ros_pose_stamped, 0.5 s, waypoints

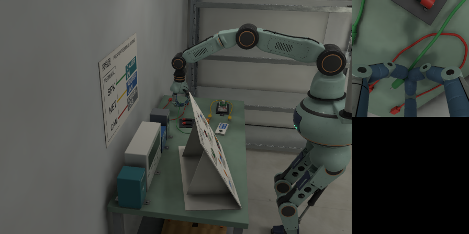R 667 -68 47, 1 -5 -100, 99 15 1, 2, tips 0 -12 133, 3 3 133, -9 5 132. Base. Camera 416 1571 797, 14 -89 -44, -99 -17 1
pose: {position: {x: 0.6667, y: -0.0685, z: 0.0466}, orientation: {x: 0.652, y: 0.758, z: -0.015, w: 0.021}}
gripper: {position: 0.0022}
thumb: {thumb_x: 0.0000, thumb_y: -0.0124, thumb_z: 0.1325}
index: {index_x: 0.0032, index_y: 0.0031, index_z: 0.1331}
middle: {middle_x: -0.0088, middle_y: 0.0053, middle_z: 0.1317}
base: {forward: 0.0000, left: 0.0000, turn_left: 0.000}

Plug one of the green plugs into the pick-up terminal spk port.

pose: {position: {x: 0.6128, y: -0.0581, z: 0.2310}, orientation: {x: 0.446, y: 0.875, z: 0.126, w: 0.138}}
gripper: {position: 0.0000}
thumb: {thumb_x: 0.0000, thumb_y: -0.0094, thumb_z: 0.1309}
index: {index_x: -0.0017, index_y: -0.0009, index_z: 0.1290}
middle: {middle_x: -0.0057, middle_y: 0.0033, middle_z: 0.1299}
